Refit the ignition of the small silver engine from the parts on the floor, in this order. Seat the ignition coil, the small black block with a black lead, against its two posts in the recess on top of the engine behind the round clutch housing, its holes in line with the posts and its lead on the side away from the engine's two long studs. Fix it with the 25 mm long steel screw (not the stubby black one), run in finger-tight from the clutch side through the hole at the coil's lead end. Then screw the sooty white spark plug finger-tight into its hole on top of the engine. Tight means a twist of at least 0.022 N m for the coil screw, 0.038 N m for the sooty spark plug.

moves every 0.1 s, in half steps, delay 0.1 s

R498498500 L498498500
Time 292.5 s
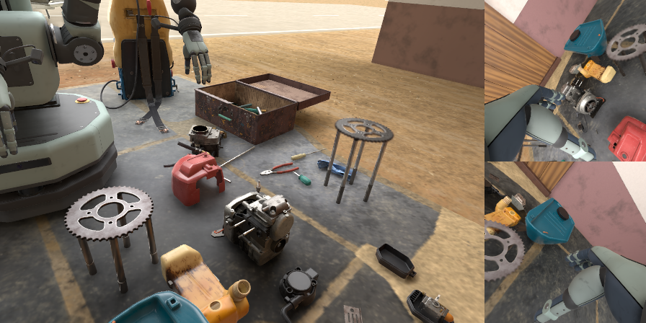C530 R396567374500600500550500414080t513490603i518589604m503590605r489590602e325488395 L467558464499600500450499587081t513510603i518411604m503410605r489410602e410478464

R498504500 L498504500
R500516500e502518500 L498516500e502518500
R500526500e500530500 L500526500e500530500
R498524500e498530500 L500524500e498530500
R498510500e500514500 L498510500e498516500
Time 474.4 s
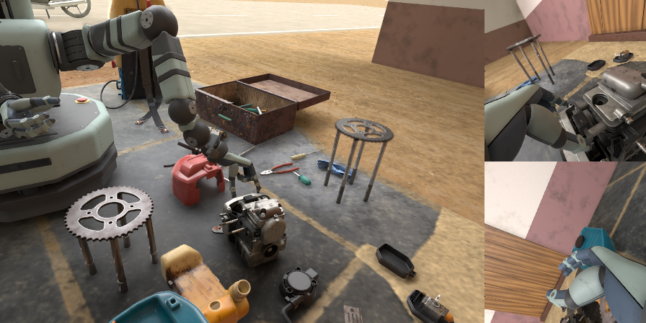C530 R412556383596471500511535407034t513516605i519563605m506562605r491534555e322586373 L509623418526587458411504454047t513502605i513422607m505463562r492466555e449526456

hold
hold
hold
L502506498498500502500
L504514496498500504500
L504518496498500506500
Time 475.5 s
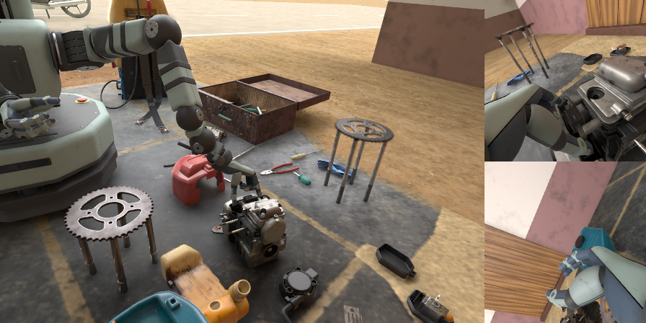C530 R412556383596471500511535407034t513516605i519563605m506562605r491534555e322586373 L510629417522586455411498454048t512503604i513422607m505463562r492466555e450530456

hold
L498496500506500502500t500499500
L498496498512500505500t500496501i500497500
L500494496516500507500t501482501i501511501m500500498r500500498
L500496498518500507500t501500500i500496499m500500501r499500500
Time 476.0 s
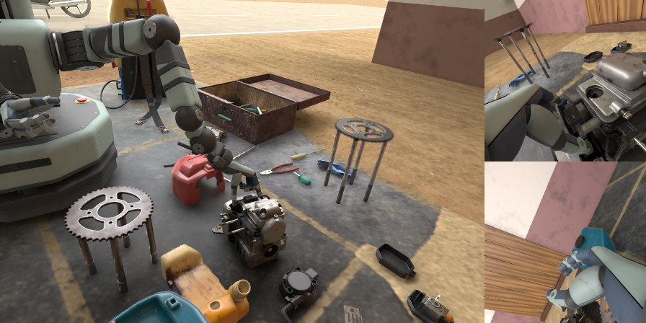C530 R412556383596471500511535407034t513516605i519563605m506562605r491534555e322586373 L510628416519590461411499454043t513498605i513423607m505463562r492466555e449530453

L500496498516500505500t500498500i500499500m500500501r500500501
L500496500512500505500t500488500i500509501m500500499r500500499
Lt501475498i501524500m500500497r500500497
L500496500t501472497i501527499
Lt501474497i501522499m500500497r500500498
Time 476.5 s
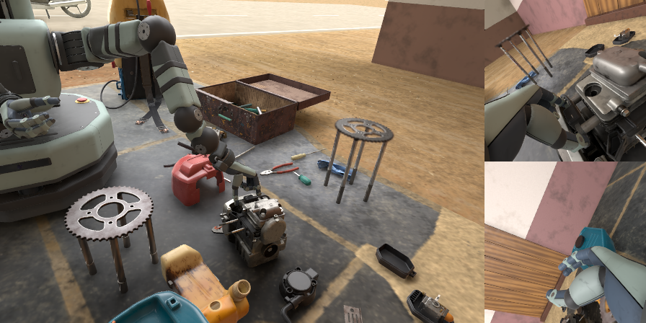C530 R412556383596471500511535407034t513516605i519563605m506562605r491534555e322586373 L510628416516594469411500454038t512495605i513426607m505463560r491466552e447531450

Lt501479498i501518499m500500497r500500498
Lt501483499i501513500r500500498
Lm500500497r500500498
Lr500500498
Lm500500498r500499498
Lt502483499m500500498r500499498
hold
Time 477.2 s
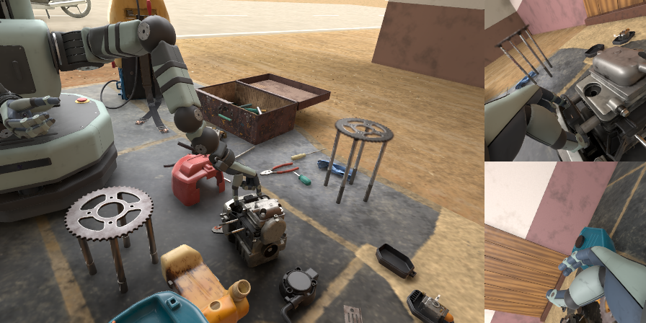C530 R412556383596471500511535407034t513516605i519563605m506562605r491534555e322586373 L510628416516594469411500454038t512495605i513426607m505463555r491465549e447530450

hold
L500494502m500499499r500499499
L500492502
L500490502
L498492500t502482499i501515500r500499499
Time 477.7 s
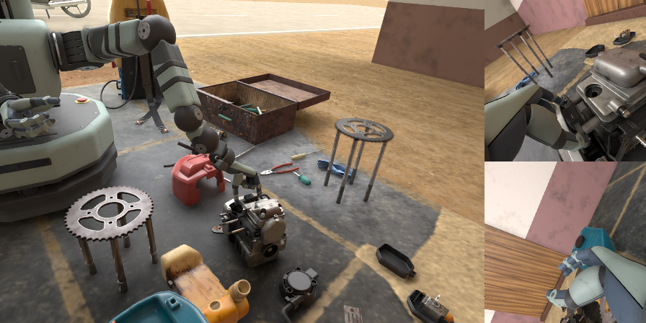C530 R412556383596471500511535407034t513516605i519563605m506562605r491534555e322586373 L510627417516594469411500454038t513494605i513425607m505462553r491464547e447530451

L498494500
hold
hold
hold
L500496498t502477497i501520498
L502496496t502476497i501521498
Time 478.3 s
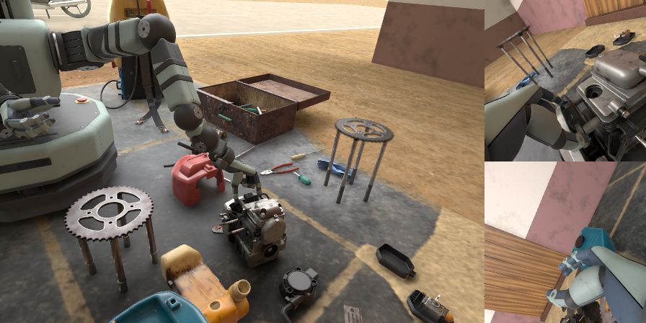C530 R412556383596471500511535407034t513516605i519563605m506562605r491534555e322586373 L510627417516594469411500454038t513495605i513426607m505462553r491464547e447529451

Lt502475497
L502496496
hold
L502496496
hold
L502496496
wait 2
L502496494
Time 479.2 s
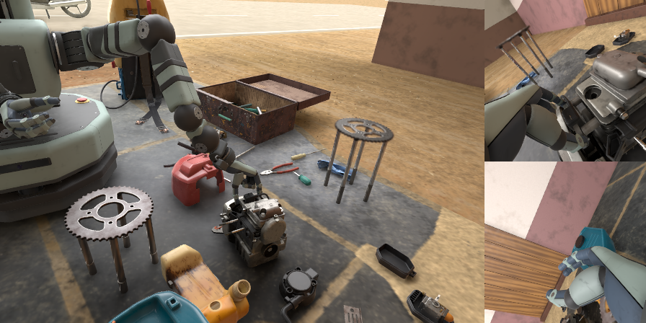C530 R412556383596471500511535407034t513516605i519563605m506562605r491534555e322586373 L510627416515594470411500454038t511495605i512426606m505462553r491464547e447530450

hold
L504498494
L504498492
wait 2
Lt506475497
hold
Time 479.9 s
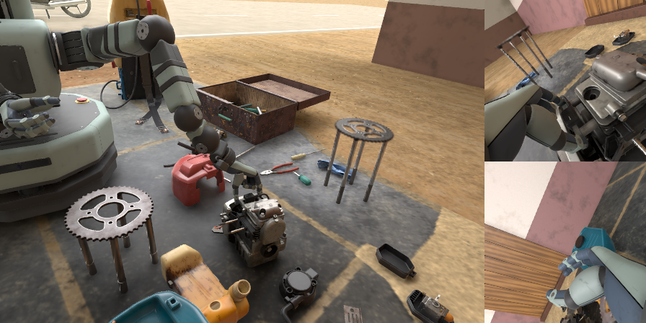C530 R412556383596471500511535407034t513516605i519563605m506562605r491534555e322586373 L510627415515594470411500454038t510495605i512426606m505462553r491464547e447530450

hold
hold
hold
hold
L500498500t507476498i502519499
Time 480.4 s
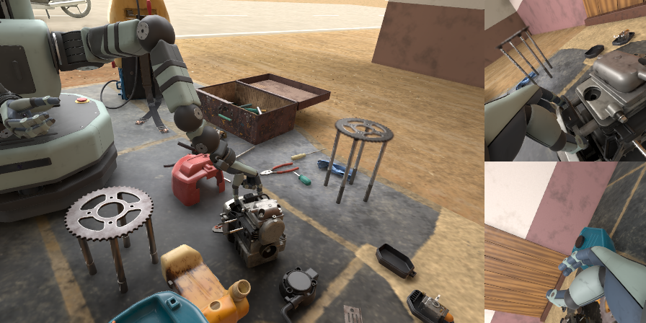C530 R412556383596471500511535407034t513516605i519563605m506562605r491534555e322586373 L511627415515594470411500454039t510495605i512427606m505462553r491464547e447530450

L500498502t507477498i501518499
L500498502t507478498i501517499
L500498504t506479498i501516499
Li501515500
L500498502t505480499
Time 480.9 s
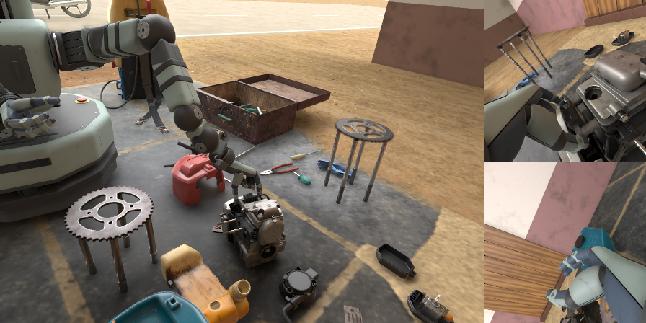C530 R412556383596471500511535407034t513516605i519563605m506562605r491534555e322586373 L510627416515594469411500455039t512496605i513427606m505462553r491464547e447530450

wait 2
L500498500t504484500i500511500
Lt501495500i500504500
L500496500t500501500i500499500
hold
L498492502t501500500i500499500
L496484506t501500500i500499500
L493472510t501502500i500497500
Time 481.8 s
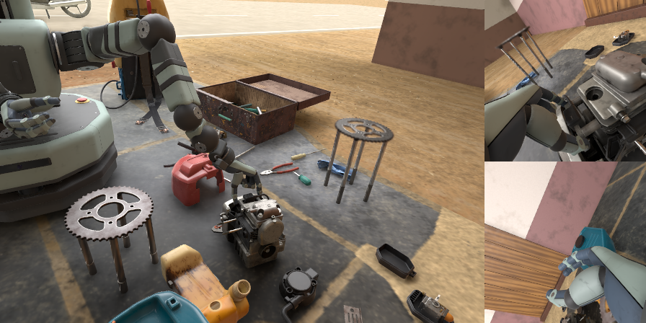C530 R412556383596471500511536407034t513516605i519563605m506562605r491534555e322586373 L510626416516594469411500454042t512498605i513425607m505462553r491464547e447528451

L491466514t500503500
L489466515t500505500i500497500m500501503r500501503
L489468515i500497499m500500505r500501504
L493480510i500497499m500500505r500501504
L498492504t501501500m500500505r500501505
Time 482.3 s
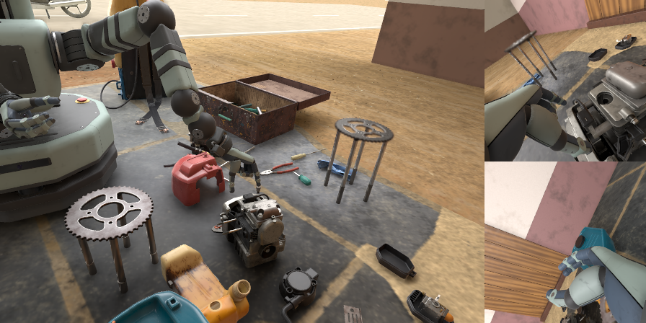C530 R412556383596471500511535407034t513516605i519563605m506562605r491534555e322586373 L508618420516594469411500454049t512503605i513420606m505463557r491465550e447521456

L500498502m500501504r500501504
Li500499500m500501503r500501504
Li500499500m500500502
Lt500501500i500498500
Lt500503499i500497499
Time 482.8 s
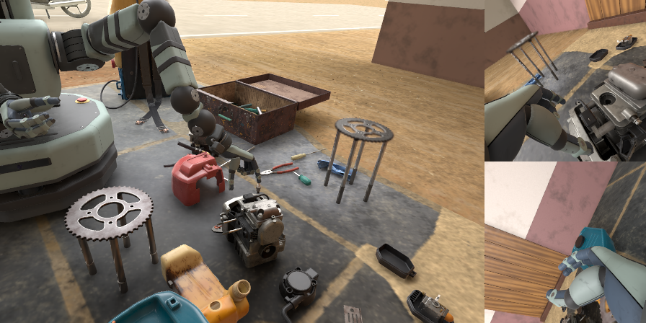C530 R412556383596471500511535407034t513516605i519563605m506562605r491534555e322586373 L508618420516594469411500454052t513504605i512416605m505463562r491466555e447521456

Lt500505499i500495499
Lt500506499i500495499
hold
hold
hold
hold
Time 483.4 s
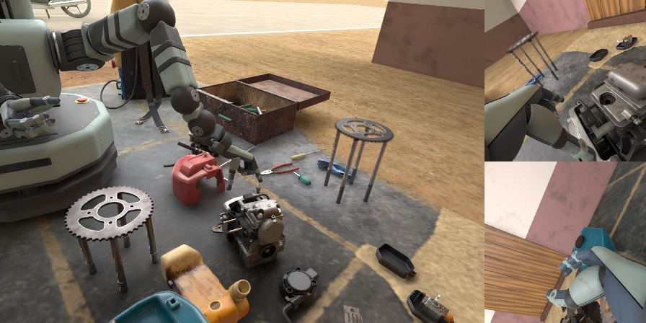C530 R412556383596471500511535407034t513516605i519563605m506562605r491534555e322586373 L508618420516594469411500454060t513510603i512413605m505463562r491466555e447521456

L487500513504496502500t500499501i500502501
L472502526510494505500t500495501i500505500
L458504540514492507500t500492501i500509497
L449508549516490509500t500490497i500510492
L449518551517490511500t500490493i500510488
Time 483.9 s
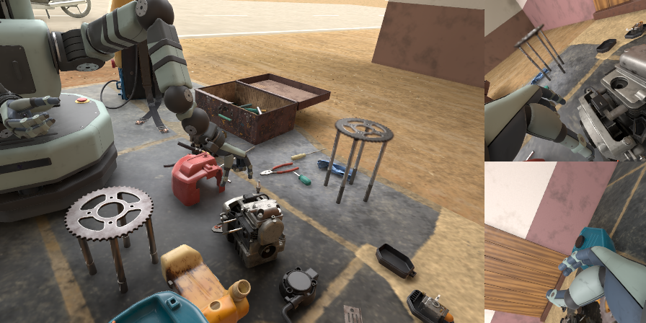C530 R412556383596471500511535407034t513516605i519563605m506562605r491534555e322586373 L499620429513597479414500449048t512504604i513424602m505463562r491466555e445518456

L453532545515492511500i500509489
L466552532512494509500t501498495i501509493
L479570519510494505500i501509497
L485578511508496504500t498505491i501510500
L490574507506496504500t498501488i501510500
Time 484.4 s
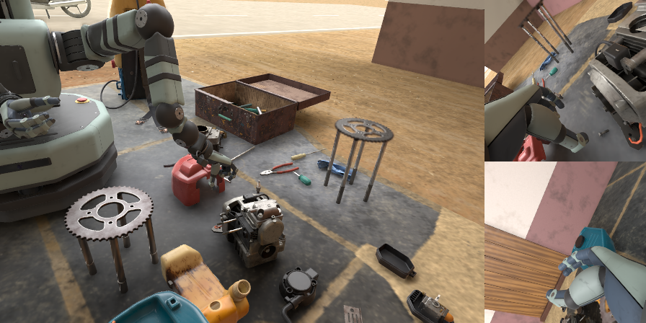C530 R412556383596471500511536407034t513516605i519563605m506562605r491534555e322586373 L491635437506599491417500444031t514494600i514438591m505463562r491466555e447528450

L494570504t499495491i500505500
L498564500t500492494i500504500
L502558500t501490497
L502556498500500500500t501490499i500501500
L502548498t501489499
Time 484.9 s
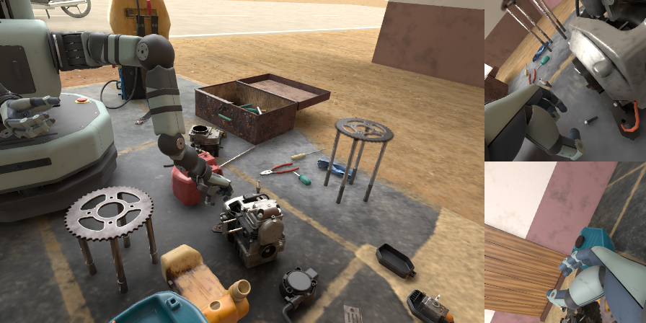C530 R412556383596471500511536407034t513516605i519563605m506562605r491534555e322586373 L490652438505600492418500443019t513485591i514445592m505463562r491466555e447540446

L502538498t500499499i500503499
L502520498t500497498i501507497m500500498r500500498
Lt500501500i500500501m500500501r500500501
Lt501497501i500498501m500500501r500500501
Lt501499501i500498501m500500501r500500501
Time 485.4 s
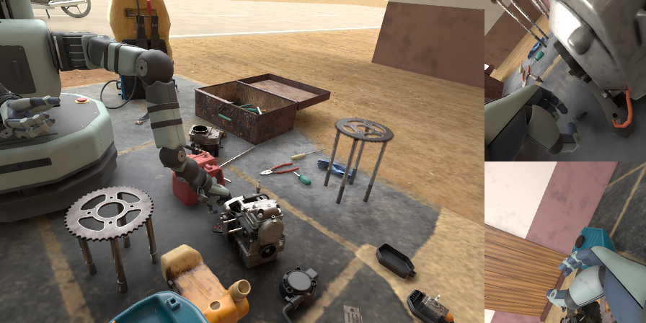C530 R412556383596471500511535407034t513516605i519563605m506562605r491534555e322586373 L491659438505600493418500443011t514479590i515448591m505463562r491466555e446549443

Li500498500
L500500502502506500500t500499500i500500499
L502502502502512500500t500498500i499499500
L502506500504518502500
L502508502506522502500
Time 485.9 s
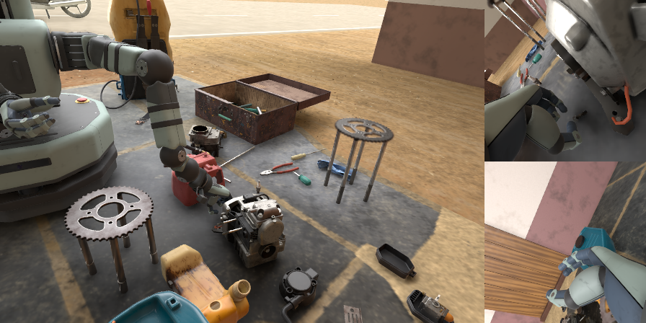C530 R412556383596471500511535407034t513516605i519563605m506562605r491534555e322586373 L491660438504600494414500449010t514476591i515446591m505463562r491466555e447549443

L502510502504520502500
L502508500504518502500
L504506500502512500500
L502508500
L500508502
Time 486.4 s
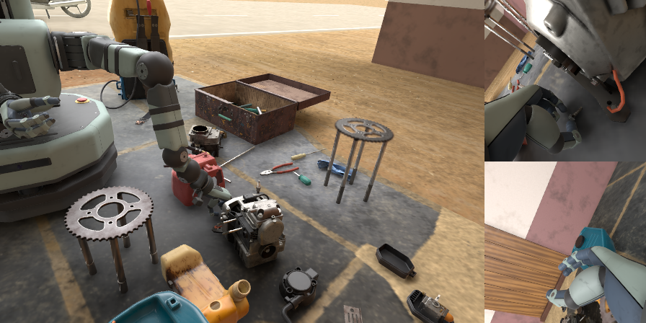C530 R412556383596471500511535407034t513516605i519563605m506562605r491534555e322586373 L491663438502600496408500462009t514476591i515445591m505463562r491466555e447550443

L498506500500500500500
L500502498
hold
hold
L498500498t501499500i500501500
Lt501496500i501505500
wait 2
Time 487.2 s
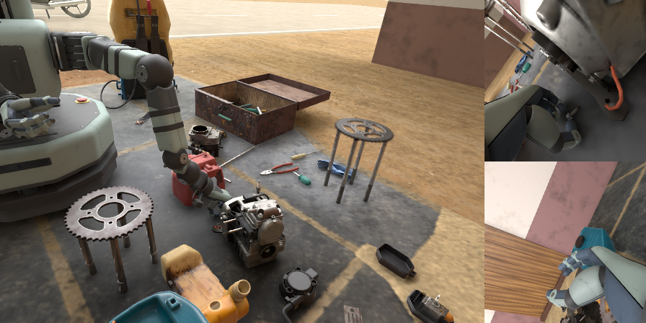C530 R412556383596471500511535407034t513516605i519563605m506562605r491534555e322586373 L491664438502600496408500462006t514474590i515448591m505463562r491466555e446552443

Lt500498500i500504500
Lt500498500i500504500
Lt500498500i500504500
Lt500497500
Lt500500499i500501499
